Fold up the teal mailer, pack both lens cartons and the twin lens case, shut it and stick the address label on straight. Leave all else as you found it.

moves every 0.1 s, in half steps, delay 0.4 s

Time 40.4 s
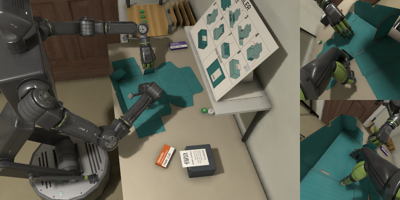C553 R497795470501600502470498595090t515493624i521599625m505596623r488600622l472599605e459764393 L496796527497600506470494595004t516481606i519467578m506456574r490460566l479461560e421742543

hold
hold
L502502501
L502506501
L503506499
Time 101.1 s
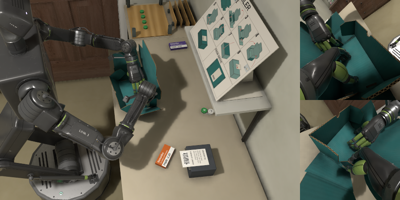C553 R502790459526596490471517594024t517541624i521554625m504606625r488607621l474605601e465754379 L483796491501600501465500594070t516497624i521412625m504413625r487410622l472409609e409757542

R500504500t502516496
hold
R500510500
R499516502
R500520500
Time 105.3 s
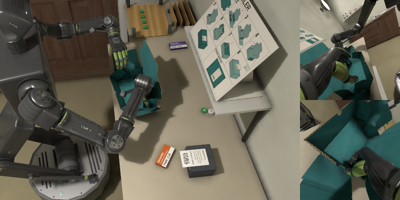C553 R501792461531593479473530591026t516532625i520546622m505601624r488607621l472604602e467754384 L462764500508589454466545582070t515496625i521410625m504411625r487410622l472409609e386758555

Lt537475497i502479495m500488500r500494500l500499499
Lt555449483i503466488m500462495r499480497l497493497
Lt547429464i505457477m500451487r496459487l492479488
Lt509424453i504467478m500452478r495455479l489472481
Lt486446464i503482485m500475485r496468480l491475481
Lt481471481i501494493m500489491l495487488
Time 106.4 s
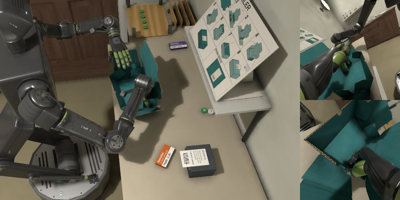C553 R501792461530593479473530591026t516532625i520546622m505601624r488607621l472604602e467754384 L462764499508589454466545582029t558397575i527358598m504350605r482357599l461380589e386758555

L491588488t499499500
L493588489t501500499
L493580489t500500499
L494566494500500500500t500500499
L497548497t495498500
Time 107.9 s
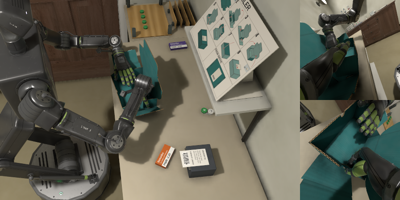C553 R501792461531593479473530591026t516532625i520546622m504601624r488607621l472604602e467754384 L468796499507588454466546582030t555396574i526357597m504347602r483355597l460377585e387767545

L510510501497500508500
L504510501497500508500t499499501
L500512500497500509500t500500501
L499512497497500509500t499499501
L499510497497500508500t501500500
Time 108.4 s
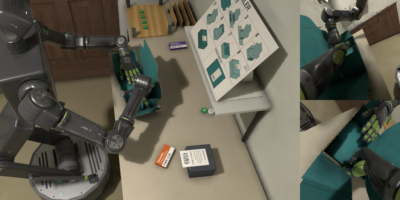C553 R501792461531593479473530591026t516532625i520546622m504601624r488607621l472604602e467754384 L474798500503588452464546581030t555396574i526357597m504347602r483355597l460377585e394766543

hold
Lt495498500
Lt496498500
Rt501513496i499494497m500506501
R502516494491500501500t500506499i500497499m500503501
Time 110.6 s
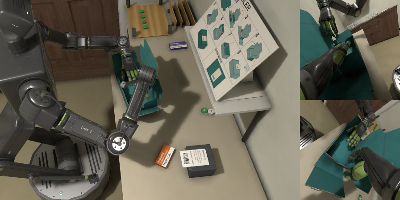C553 R500763451516599493469511594042t515519625i521574626m504579625r488587621l472593608e470745374 L474798500499587451462545581030t556396574i526357597m504347602r483355597l460377585e395766542

R520490426517500517500
R526498416512500508500
R526502416508500503500
R524504426506500502500
R515502452504500501500
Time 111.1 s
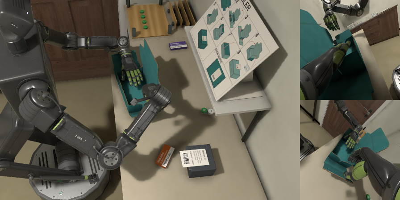C553 R503759436496599513470486594040t515519625i521574626m504574625r488576621l472579609e465746362 L474798500499587451462545581030t556396574i526357597m504347602r483355597l460377585e395766542

R504500482
hold
hold
hold
hold
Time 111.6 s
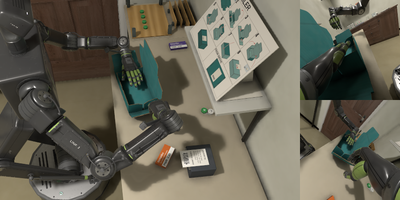C553 R509759418494598520470479593040t515519625i521574626m504574625r488575621l473577609e462744355 L474798500499587452462544581030t556396574i526357597m504347602r483355597l460377585e395766542

R497498503 Lt500501500
R497496503
Lt499500500
hold
hold
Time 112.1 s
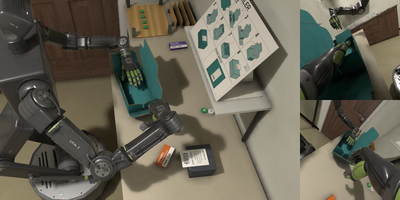C553 R509759418494598520470479593040t515519625i521574626m504574625r488575621l473577609e462744355 L474798500499587452462544581030t556396574i526357597m504347602r483355597l460377585e395766542

hold
R497530501
R497560501
R495570509 Lt499500501
R491564518
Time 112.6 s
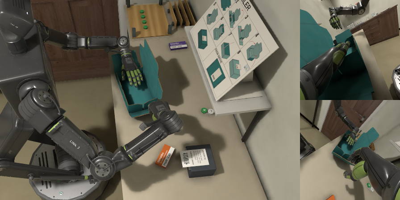C553 R509759418494598520470479593040t515519625i521574626m504574625r488575621l473577609e462744355 L474798500499587451462544581030t555396574i526357597m504347602r483355597l460377585e395766542

R483542541
R477516564 Lt501500500
R473504575502500501500
R473502575504500501500
R475494565508500503500 Lt501500500
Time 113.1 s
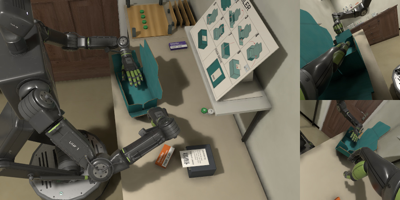C553 R507775423493598520470479593040t515519625i521574626m504574625r488575621l473577609e458751356 L474798500499587452462544581030t554396575i526357597m504347602r483355597l460377585e395766542

R479486554512500502500m500501500 Lt501500500
R481488548514500503500 Lt502501500
R481490546513500505500
R484496545513502505500 Lt501500499
R485504543513500505500 Lt499499499
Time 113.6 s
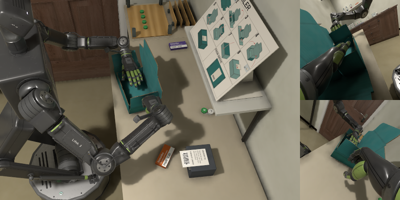C553 R500774442491596526471472591040t515519625i521574626m504574625r488575621l473577609e459756364 L474798500499587452462545581030t557397575i526357597m504347602r483355597l460377585e395766542

R483510541514500503500
R485516537514500503500 Lt498499500
R486524533509500503500i500505500m500502500
R488528528i501506500m500502500
R491528518494500498500i501505500 Lt500500501
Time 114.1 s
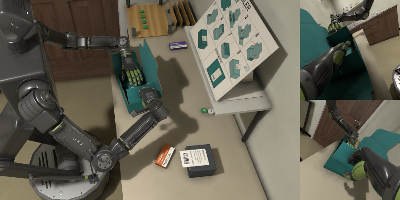C553 R496775453488592537472461588037t515519625i521570625m504573625r488575621l473577609e457760370 L474798500499587451462544581030t557396574i526357597m504347602r483355597l460377585e395766542

R495526509487500495500i500501500
R495524507479500493500t500502499i500499500 Lt499500501
R498524506474500491500t500503499m500501501 Lt497500500
R498522506471500492500t501506499r500496500l500496500 Lt500501500
R496522505469500491500t501509499i500498500m500498500 Lt500501500
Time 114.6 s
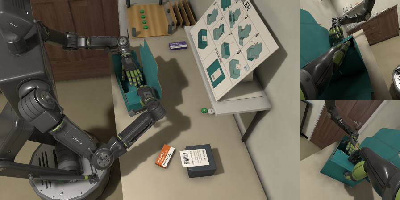C553 R494781459488592537472461588044t515517625i521576625m504575625r488575621l473577609e456763373 L474798500499587451462544581030t557396574i526357597m504347602r483355597l460377585e395766542

R497520503470500489500 Lt499500500
R499518502474500491500 Lt500499500
R500518500479500495500t500508499i500497500m500498500l500499500 Lt501500500
R498516499484500497500t500508499i500496500m500498500r500499500 Lt501500500
Ri500497500l500498500 Lt501500500
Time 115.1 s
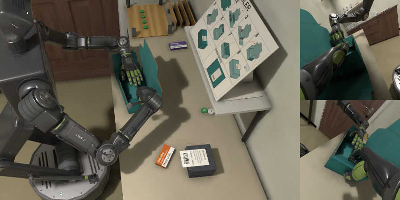C553 R494787459496599512470488595039t515520624i521574625m504575625r488572621l473574609e460760376 L474798500499587451462544581030t554396574i526357597m504347602r483355597l460377585e395766542

Rt500505500i500499500
Rt500503500
R500502500t500501500i500501500
Rt501504499i500499500m500499500
R501502496t501515496i499493498m500496499r500499500
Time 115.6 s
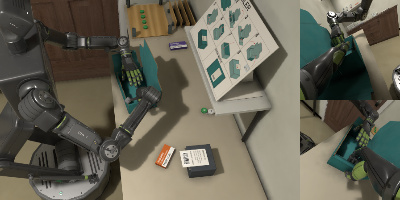C553 R494790459500600500470499595034t515523624i521572625m504573625r488571621l473572609e462758378 L474798500499587451462545581030t556396574i526357597m504347602r483355597l460377585e395766542

R502502494t502516496
R503502492t501517496i500491498m500495499r500498500l500499500
R502500494t501515497m500495499l500498500
R502498494t501514497i500492499m500495499r500498500
R499496496t501514496i500492499m500495499r500498500l500497500
R499496496t501515496i499490498m500494499r500498500l500497500
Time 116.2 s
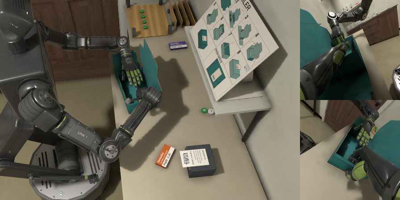C553 R495790457500600500470500595026t515528623i521569624m504570624r488570621l473571609e462758378 L474798500499587451462544581030t557396574i526357597m504347602r483355597l460377585e395766542

R502496494t501516495i499488497m500493498r500497499l500497500
R502496494t501517495i499488497
R502494494498500499500t501518494i500486496m500492498r500497499l500498500
R502494494t502519494i500485496m500491498
R502494494t502520492i500484495m501490497l500498500
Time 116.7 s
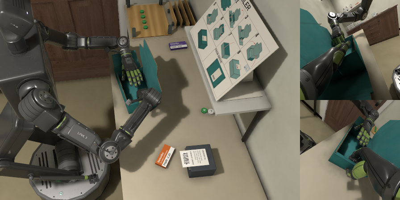C553 R495790456499600500470499595019t515533623i521567625m504568624r488568621l473567609e462758377 L474799500499587451462545581030t556396574i526357597m504347602r483355597l460377585e395766542

Rt502522492i499483495m501490497
R501494496 Lt500501500
Rt502523490i499482494m500489496
Rt502524490r500497499
Rt502526489i500480493m500488496l500498500 Lt499500500
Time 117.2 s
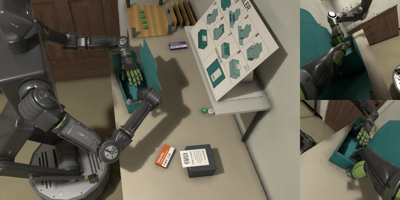C553 R495789456499600500470500595018t515534623i521566625m504567625r488567621l473565609e462758376 L474799500499587451462545581030t556396574i526357597m504347602r483355597l460377585e395766542

Rt502527488r500497500
Lt500499500
R498498499t502527488i499483494m501490497r500498500l500498500
Rt503524488i499485494m500494498r500497500
Ri498484494m500493498
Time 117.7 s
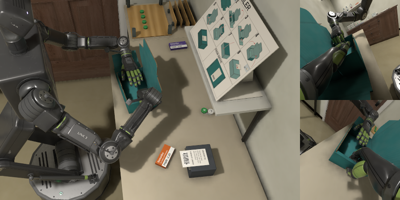C553 R496789455500600500470500595010t515537622i521562624m504563624r488564620l473563609e462758376 L474798500499587451462545581030t555396574i526357597m504347602r483355597l460377585e395766542

Rt503525488i498483493m500492497r500498500l500498500 Lt500501500
R499502502r500497499
R499510502t503526487i500482492m501491496l500498500 Lt500501500
R499514502 Lt499500500
R497514501
R497518501 Lt500499500
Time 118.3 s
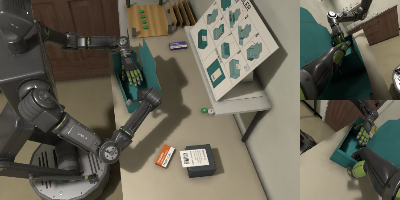C553 R495789455500600500470500595004t515540622i520559624m504560624r488561621l473561609e462758376 L474799500499587451462545581030t555396574i526357597m504347602r483355597l460377585e395766542

R497522501t503527487i498484494r500499500l500498500 Lt500499500
R496528501t504530485i498486495m500493498r500498500
R497532501 Lt499500500
R497532501 Lt501501500
Lt500501500
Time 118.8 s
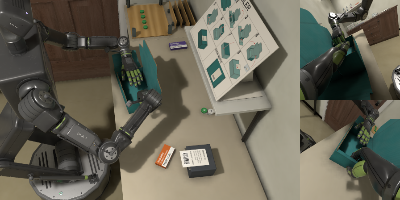C553 R496791455500600501470499595003t515540622i522558623m504559623r488560620l473560609e461758376 L474798500499587451461544581029t555396574i526357597m504347602r483355597l460377585e395765542

hold
Lt499500500
hold
hold
R497520501 L500504500
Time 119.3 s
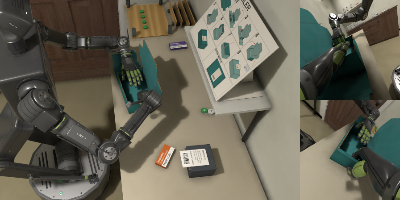C553 R496792455500600501470499595003t515540622i521558624m504559624r488560621l473559609e461759376 L474798500498587451461545581030t554396574i526357597m504347602r483355597l460377585e395766542

R499514502 L500496500501500503500
R499510502 L499480502e500490513
L500458506t500499500
Ri499484494r500497499l500498499 L500436513500500500500
L498422516503500499500t502500500
L499416521511500493500
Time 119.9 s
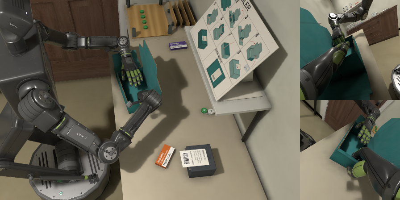C553 R496792456500600500470500595003t515540622i521558624m504559624r488560621l473559609e461759376 L474797500498588452461543581030t553396574i526357597m504347602r483355597l460377585e395765543

L501420526522498486500
L505424527525498483500t501501500
L506430525524498485500t501501500
L503452516517500489500t499500500
L500480506
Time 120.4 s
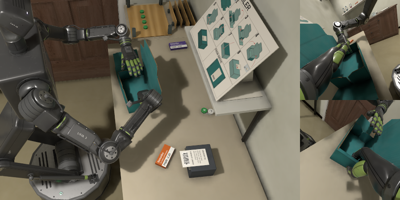C553 R496792456500600500470500595003t515540622i520558624m504559624r487559621l473559609e461758376 L474777505503592460463538585029t556396574i526357597m504347602r483355597l460377585e395758551

Lt499500500
hold
hold
hold
Lt500499500
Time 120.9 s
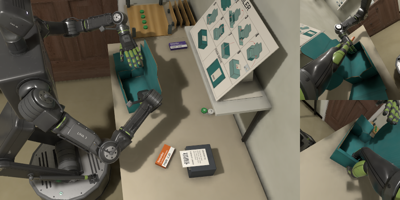C553 R496792456500600500470500595003t515540622i520558624m504559624r487559621l473559609e461758376 L476767510510595472465530589030t555396574i526357597m504347602r483355597l460377585e396752555

L496498499
L496496499502500501500
hold
L500498500500500500500t501501500
hold
Li500500501
Lt513510506i499506507m500503503r500500501
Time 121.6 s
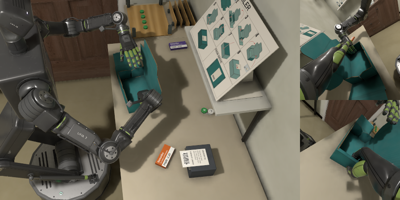C553 R496792456500600500470500595003t515540622i520558624m504559624r487559621l472559609e461758376 L475767509510596472465530589029t555396574i526357597m504347602r483355597l460377585e396752555

Lt523536523i497517517m500513512r501506507l501501502
Lt511566540i496525521m500528519r502516514l503505506
Lt475587545i496531520m500536517r504525518l507511512
Lt445582529m500531512r504525515l509513512
Lt447555511i499512506l508513511
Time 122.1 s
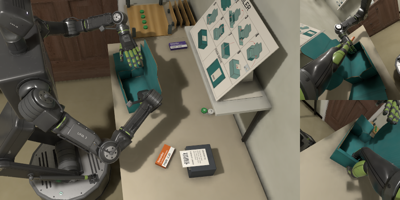C553 R496792456500600500470500595003t515540622i520558624m504559624r487559621l473559609e461758376 L475767510510595472465530589035t568406580i525362604m504351606r483356599l461377585e396752555

Lt471529499m500510502r501514506
Ri500484493m500492497l500499500 Lm500505500l502504503
L498498506t494493500i500510501m500510500r500513502l501506504
L494490530504500501500t494488501i500516501m500512500r500514500l501509505
L488482557506502502500t495486501i500515501m500512500
